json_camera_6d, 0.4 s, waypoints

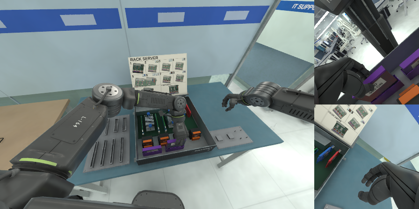R 371 16 565, 0 70 72, 8 -72 69, 18, tips 13 24 104, 20 54 106, 5 55 105, -8 34 55, -18 33 50. L 102 187 547, 2 71 70, -19 -69 70, 8, tips 13 -30 104, 20 -51 105, 6 -51 105, -8 -28 57, -17 -33 47. Base. Camera 634, 0 -69 -72
{"right": {"position": [0.371, 0.016, 0.565], "rotation": [-0.997, -0.056, 0.056, 0.080, -0.717, 0.693], "gripper": 0.018, "thumb": [0.013, 0.024, 0.104], "index": [0.020, 0.054, 0.106], "middle": [0.005, 0.055, 0.105], "ring": [-0.008, 0.034, 0.055], "little": [-0.018, 0.033, 0.050]}, "left": {"position": [0.102, 0.187, 0.547], "rotation": [-0.982, 0.149, -0.116, -0.187, -0.687, 0.702], "gripper": 0.008, "thumb": [0.013, -0.030, 0.104], "index": [0.020, -0.051, 0.105], "middle": [0.006, -0.051, 0.105], "ring": [-0.008, -0.028, 0.057], "little": [-0.017, -0.033, 0.047]}, "base": [0.000, 0.000, 0.000]}

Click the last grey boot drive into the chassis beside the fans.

{"right": {"position": [0.371, 0.016, 0.564], "rotation": [-0.997, -0.054, 0.055, 0.077, -0.716, 0.693], "gripper": 0.018, "thumb": [0.013, 0.023, 0.104], "index": [0.020, 0.054, 0.106], "middle": [0.005, 0.055, 0.106], "ring": [-0.009, 0.034, 0.055], "little": [-0.018, 0.033, 0.050]}, "left": {"position": [0.101, 0.190, 0.550], "rotation": [-0.982, 0.149, -0.116, -0.187, -0.688, 0.702], "gripper": 0.000, "thumb": [0.020, -0.072, 0.073], "index": [0.016, -0.029, 0.094], "middle": [0.004, -0.028, 0.091], "ring": [-0.008, -0.028, 0.057], "little": [-0.017, -0.033, 0.048]}, "base": [0.000, 0.000, 0.000]}
